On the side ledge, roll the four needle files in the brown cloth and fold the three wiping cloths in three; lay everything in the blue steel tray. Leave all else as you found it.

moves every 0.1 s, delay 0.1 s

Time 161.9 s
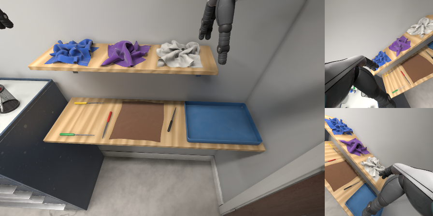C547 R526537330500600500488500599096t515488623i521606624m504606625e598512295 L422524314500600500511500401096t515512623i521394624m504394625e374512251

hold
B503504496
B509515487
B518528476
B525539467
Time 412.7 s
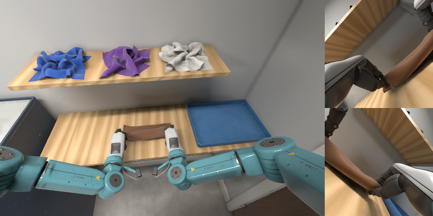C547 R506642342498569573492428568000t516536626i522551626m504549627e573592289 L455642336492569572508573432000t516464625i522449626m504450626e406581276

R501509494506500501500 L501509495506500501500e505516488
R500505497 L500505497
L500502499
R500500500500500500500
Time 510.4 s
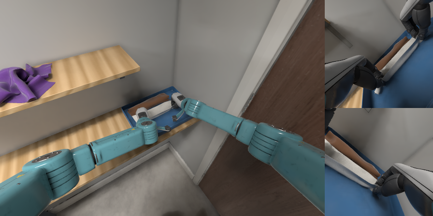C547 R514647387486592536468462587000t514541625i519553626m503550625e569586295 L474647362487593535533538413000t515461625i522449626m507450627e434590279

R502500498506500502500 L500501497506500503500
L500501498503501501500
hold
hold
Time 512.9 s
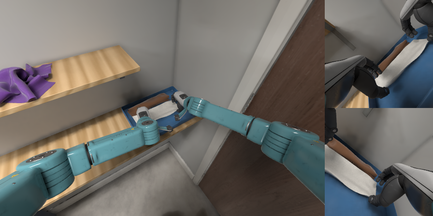C547 R517641384488594533468465588043t515518624i521576625m504576626e578583295 L476641358488594533532535412043t515482625i521425626m504424625e431589279

R498480493503502501500 L498480493503502502500
R496476492503501501500 L497477492503502501500
R497477491503501501500e511496498 L497477492503501501500
R498484494502501501500 L498484495
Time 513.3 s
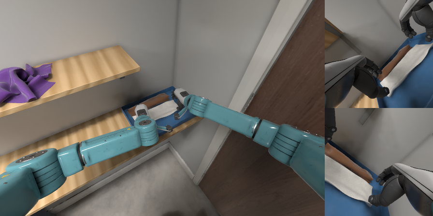C547 R516634381488592537470461587043t515518624i521576625m504576626e582584293 L476634356487592536530539413043t515482625i521425626m504424625e426588279

hold
hold
hold
hold
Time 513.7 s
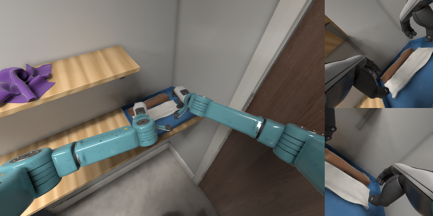C547 R515629379487591539471459587043t515518624i521576625m504576626e584583293 L475629354487591538529540413043t515482625i521425626m504424625e424588279

hold
B498501504
B493505515
L499500499 B485511531
B477516546
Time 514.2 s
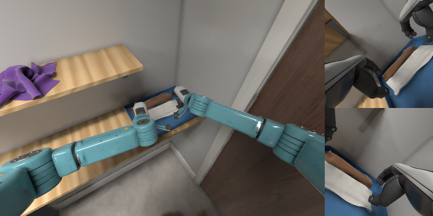C547 R515629379487591539471459587043t515518624i521576625m504576626e585583292 L475629354487591538529540413043t515482625i521425626m504424625e425588280

B471519557
B467521565
B464522570
B464522570
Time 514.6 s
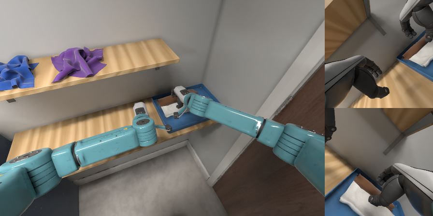C547 R515629379487591539471459587043t515518624i521576625m504576626e587583293 L475629354487591538529540413043t515482625i521425626m504424625e427588282

B467521565
B472519557
B478515546
B485510531
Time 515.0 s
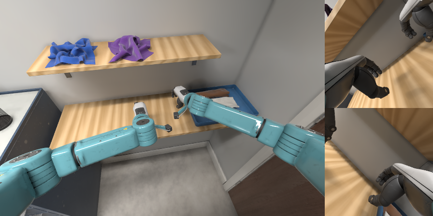C547 R515629379487591539471459587043t515518624i521576625m504576626e586583293 L475629354487591538529540413043t515482625i521425626m504424625e426588281

B493505515
hold
hold
hold
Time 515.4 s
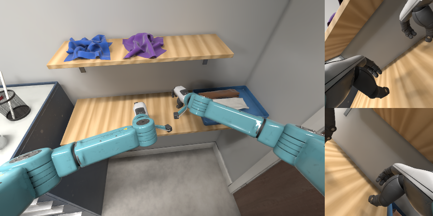C547 R515629379487591539471459587043t515518624i521576625m504576626e584583293 L475629354487591538529541413043t515482625i521425626m504424625e424588279

hold
hold
hold
R499494492500499500500t500499500i500501500m500501500 L497493498502501500500t500501500i500499500m500499500
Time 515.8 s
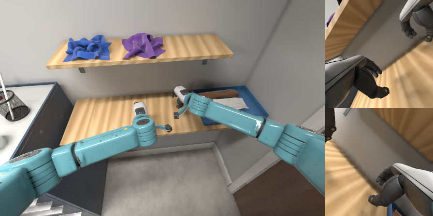C547 R515629379487591539471459587043t515518624i521576625m504576626e584583293 L475629354487591538529540413043t515482625i521425626m504424625e424588279

R498485483501498500500t500493500i500506500m500507500 L493485495504503501500t500506500i500493500m500494500
R497476475502497501500i500507500 L489477492506505502500t500507500i500492500m500493500
R497470471502497501500t500494500 L488471491507506502500m500494500
R497467472501496500500 L488467492508506502500e473489498
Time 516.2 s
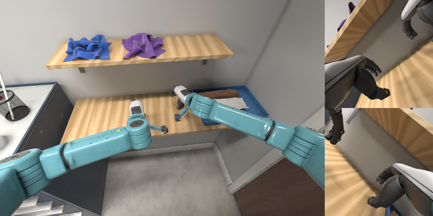C547 R514621372485590540469457585054t515512625i521582625m504582626e589582291 L472622352487588545524547415054t515487625i521418626m504418625e419587278

R498465476500496500500 L488465493508506502500
R499462480499495500500 L489462495507505502500
R500459482498495499500e515476506 L490460496506504501500
R500458483497495499500e513473508 L491458496506503501500
